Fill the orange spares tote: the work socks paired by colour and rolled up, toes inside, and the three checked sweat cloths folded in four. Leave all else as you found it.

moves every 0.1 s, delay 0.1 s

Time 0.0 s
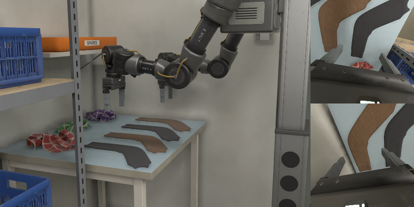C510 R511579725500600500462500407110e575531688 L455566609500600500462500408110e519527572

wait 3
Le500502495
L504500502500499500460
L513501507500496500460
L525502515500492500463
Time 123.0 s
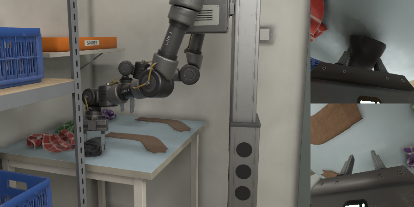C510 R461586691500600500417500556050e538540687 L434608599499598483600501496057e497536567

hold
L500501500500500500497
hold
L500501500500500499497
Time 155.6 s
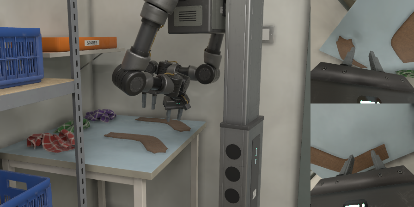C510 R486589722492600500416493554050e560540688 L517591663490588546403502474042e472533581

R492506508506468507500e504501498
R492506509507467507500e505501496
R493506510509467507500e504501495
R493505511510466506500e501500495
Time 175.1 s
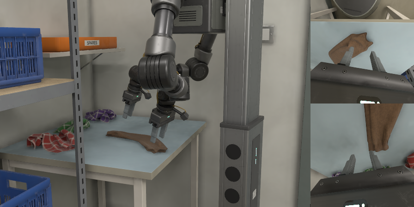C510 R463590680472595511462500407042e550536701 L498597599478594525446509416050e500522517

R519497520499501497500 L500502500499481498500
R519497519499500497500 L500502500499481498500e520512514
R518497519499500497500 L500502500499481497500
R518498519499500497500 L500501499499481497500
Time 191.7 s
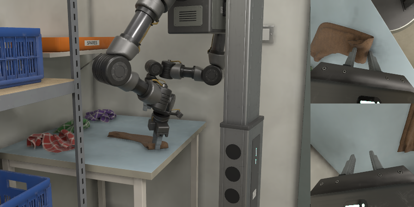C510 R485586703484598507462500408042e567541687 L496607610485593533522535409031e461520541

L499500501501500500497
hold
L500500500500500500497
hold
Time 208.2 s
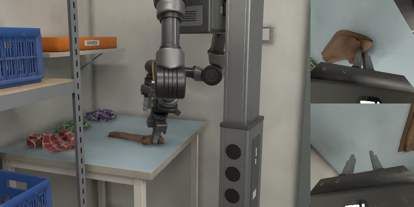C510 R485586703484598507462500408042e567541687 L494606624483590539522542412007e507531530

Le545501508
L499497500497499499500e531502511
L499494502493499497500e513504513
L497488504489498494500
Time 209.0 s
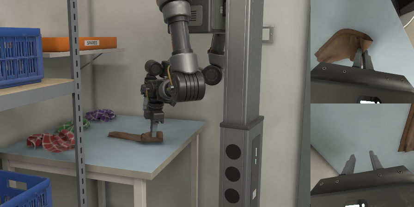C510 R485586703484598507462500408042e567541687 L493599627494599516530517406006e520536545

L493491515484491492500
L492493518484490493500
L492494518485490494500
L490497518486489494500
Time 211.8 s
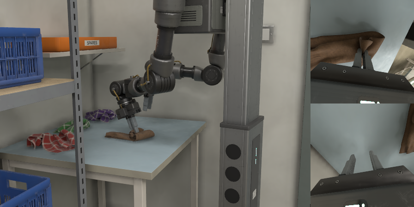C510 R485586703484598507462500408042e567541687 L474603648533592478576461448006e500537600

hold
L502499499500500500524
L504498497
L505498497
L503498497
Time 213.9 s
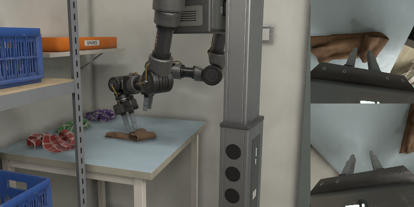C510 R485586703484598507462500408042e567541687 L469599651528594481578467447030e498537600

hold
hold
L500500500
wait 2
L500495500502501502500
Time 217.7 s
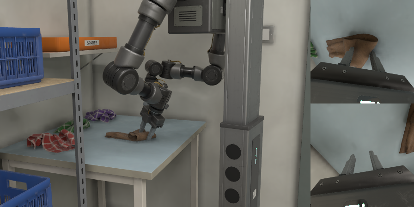C510 R485586703484598507462500408042e567541687 L483605644465589529559545433048e465530568

L499501501500500501497
L499501501500500501490
L499501501501500500490
L499501501501500500509
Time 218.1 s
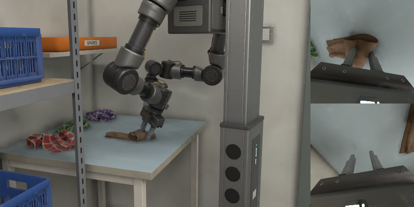C510 R485586703484598507462500408042e567541687 L483605644465589529559545433038e465530569

hold
hold
hold
hold
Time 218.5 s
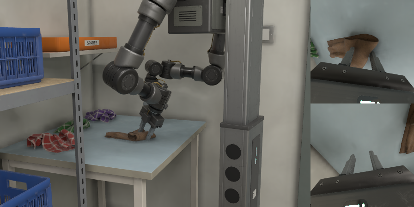C510 R485586703484598507462500408042e567541687 L482605645464589530559546434047e465530569

hold
L502501498499500500497
hold
hold
L501501500500500500497
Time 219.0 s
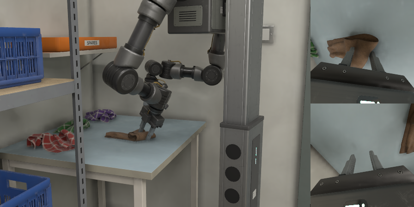C510 R485586703484598507462500408042e567541687 L483605644464589529559546434043e465530569

hold
L500500500500500500497
hold
L500500500500500499497
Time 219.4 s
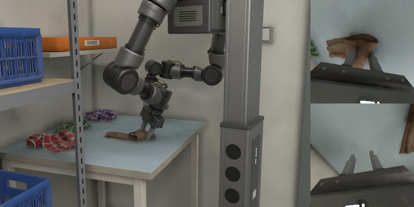C510 R485586703484598507462500408042e567541687 L483606644464589529559546433038e465530569

hold
L500500500500500500497
hold
L500500500500500500497
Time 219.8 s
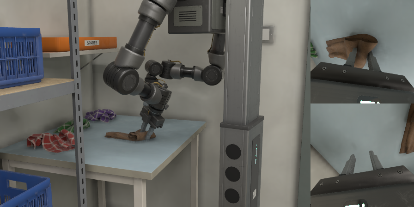C510 R485586703484598507462500408042e567541687 L483605644465589529559545434032e466530568

L500500500
L500500500500500500497
hold
L500500500500500500497
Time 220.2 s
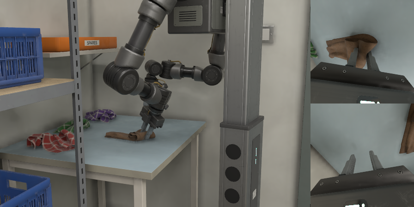C510 R485586703484598507462500408042e567541687 L483605644465589529559545433026e466530568

hold
L500500500500500500497
hold
L500500500500500500497
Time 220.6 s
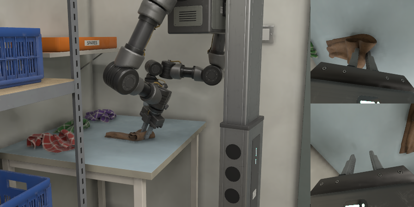C510 R485586703484598507462500408042e567541687 L483605645465589529559545434021e465530568

hold
L500500500500500500497
hold
L500500500500500500497
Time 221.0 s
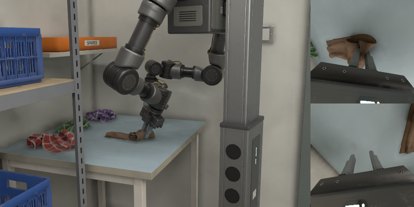C510 R485586703484598507462500408042e567541687 L483605645465589529559545434015e465530568

hold
L500500500500500500497
hold
L500500500500500500497
hold
L500500500500500500497
hold
L500501500500500500497
hold
L501500500500500500497
hold
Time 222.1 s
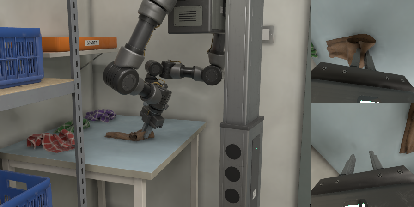C510 R485586703484598507462500408042e567541687 L483605645465589529559545434013e466530568

L500500500
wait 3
L501500499500500500495
L502499496499500499504
L504498491498499499500
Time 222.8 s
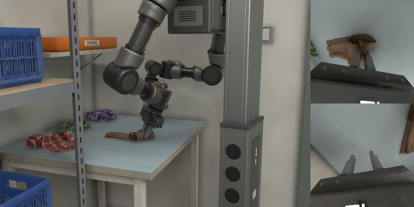C510 R485586703484598507462500408042e567541687 L483605644465589529559545434012e465530568

L507496484497497498504
L509495479496496497500
L510494477495496496500
L510495477495496496500
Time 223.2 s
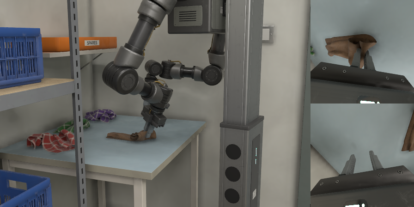C510 R485586703484598507462500408042e567541687 L486604638467591524563540434011e465530564

L511494477495495496500
L510494478495495496500
L507493484493496495500
L503492491491497494500
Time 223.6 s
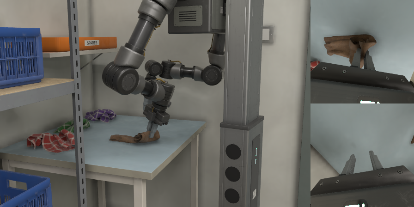C510 R485586703484598507462500408042e567541687 L490601629471594516569532435011e468530559

L499491497488497492500
L495491501487498491500
L493491503486498490500
L493490504486498490500
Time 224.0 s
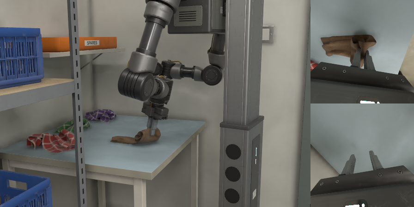C510 R485586703484598507462500408042e567541687 L489598628482598500574513434011e487537555

L494492504488498492500
L496493503491498494500e512505519
L497495502494499496500
L499497501496500498500
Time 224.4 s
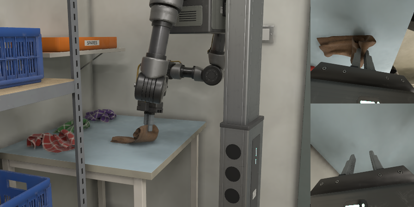C510 R485587703484598507462500408042e567541687 L487595629492599486576497435011e492539561

L500499501498500499500
hold
L500500500
hold
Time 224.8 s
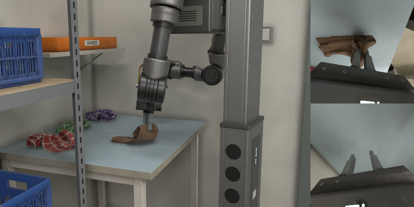C510 R485586703484598507462500408042e567541687 L487594630494598482576493435011e493539563

hold
hold
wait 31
L496500501499498498500
L492501502497495496500
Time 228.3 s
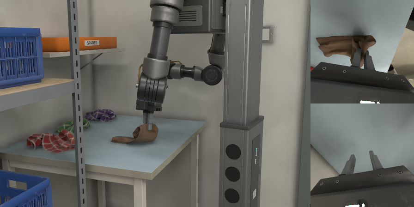C510 R485586703484598507462500408042e567541687 L487594630494598482576493435011e494539564

L488502503495491493500
L485502504494489491500
L483502505493488490500
L483503505493488490500
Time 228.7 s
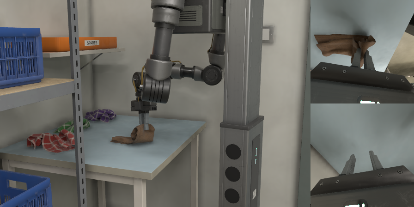C510 R485586703484598507462500408042e567541687 L482595631507597476582481446011e498540572

L483504506494489490500
L483506506495490491500
L483507506496491493500
L483508505497492494504
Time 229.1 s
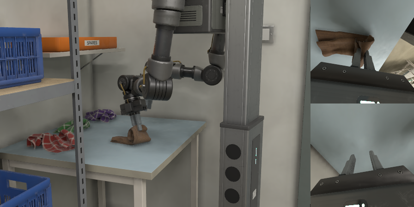C510 R485586703484598507462500408042e567541687 L475597633523593470585466460011e497540584

L483509505498493494500
L483509506498494494500
L487507505498495495500
L490505504498496497500
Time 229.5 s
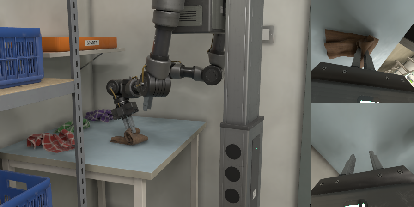C510 R485586703484598507462500408042e567541687 L469601635534589470585458470010e494538593

L494503502499497498500
L496502501
hold
hold
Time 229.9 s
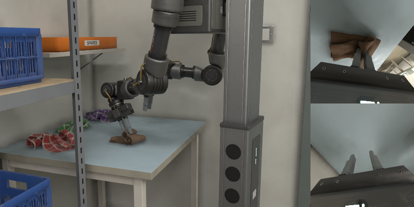C510 R485586703484598507462500408042e567541687 L467602636537588470585455473010e493537595

hold
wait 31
L502499499500500500522
L504498499
L505498498
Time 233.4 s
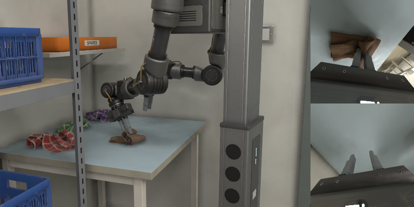C510 R485586703484598507462500408042e567541687 L467602636537588470585455473014e493537595

L503498499
hold
hold
hold
hold
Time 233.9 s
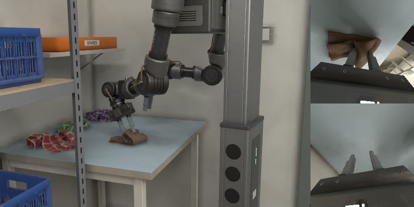C510 R485586703484598507462500408042e567541687 L468601636537588470585455473032e494538594

L498499500
L496497501500500501500
L492496502500500502500
L490495503501500503500
L488494504501500503500
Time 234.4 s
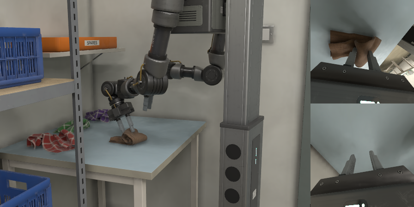C510 R485586703484598507462500408042e567541687 L466600636536588470586456473032e493537594

L488494504501500503500
L490495503501500502500
L493496502501500502500
L496498502
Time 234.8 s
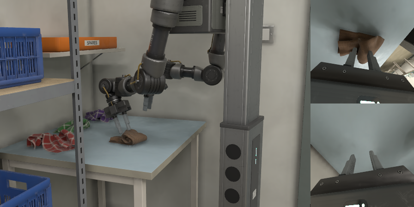C510 R485586703484598507462500408042e567541687 L462598637533590471587460473032e490537594

L498499501
L499499501
hold
hold
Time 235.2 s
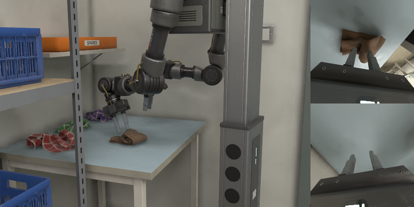C510 R485586703484598507462500408042e567541687 L461597638532591472588461472032e489537595

hold
L500496500502500504500
L500491500504501507500
L500485499506501512500
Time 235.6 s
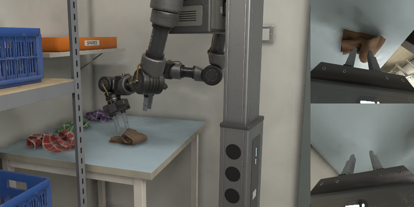C510 R485587703484598507462500408042e567541687 L461596638529592473589464472032e490537594

L502482499507502514500
L509485496508504516500
L517491493509506516500
L522495491509506515500
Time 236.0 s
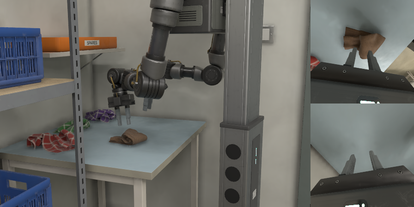C510 R485587703484598507462500408042e567541687 L464590637506598483592488464032e491539577

L523495491509506515500
L523497492509506515500
L523501491509506515500
L523503492510506514500
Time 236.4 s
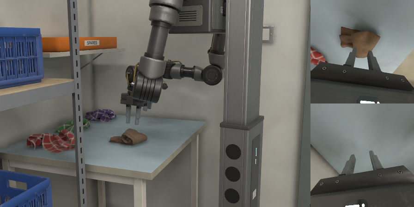C510 R485586703484598507462500408042e567541687 L473589634485599496589512456032e486537561

L523504492510506513500
L520504494509505511500
L514504494507504508500
L508503496504502505500
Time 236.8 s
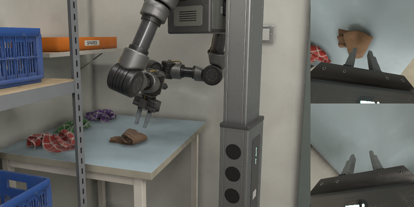C510 R485586703484598507462500408042e567541687 L481590630470595509583531453032e466528557

L504501498502501503500
L502500499
hold
hold
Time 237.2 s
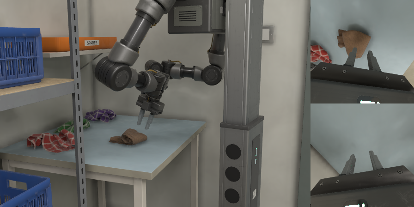C510 R485586703484598507462500408042e567541687 L482591630467594511581534453032e460526560

hold
hold
L498503501501501502515
L497507500502502504500e482491516
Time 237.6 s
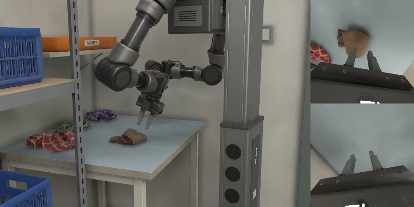C510 R485586703484598507462500408042e567541687 L482591630467594512581535453035e459525560

L496513499504504506500e474486528
L494516497504505507500e474484537
L492517498504504506500e483488532
L491517500503503505500e496498519
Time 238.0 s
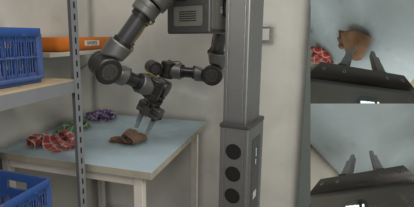C510 R485586703484598507462500408042e567541687 L479597629459590519575544450047e450520573

L492517502502502503500e510508497
L492517503e518513482
L492514503e519513478
L494511503e515510483
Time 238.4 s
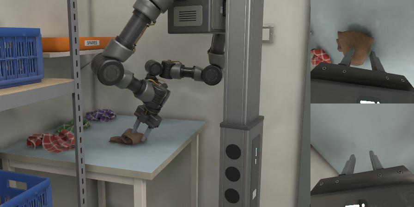C510 R485586703484598507462500408042e567541687 L476603630457588521573547450047e455524569

L496506502e511506489
L497504501e507504493
Le504503496
hold
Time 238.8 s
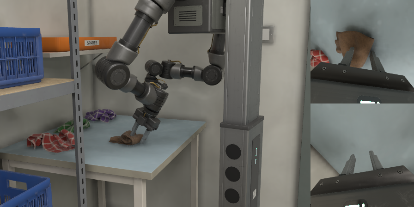C510 R485586703484598507462500408042e567541687 L475605630458588521573547450047e458525565

hold
hold
hold
L499501501500500501497
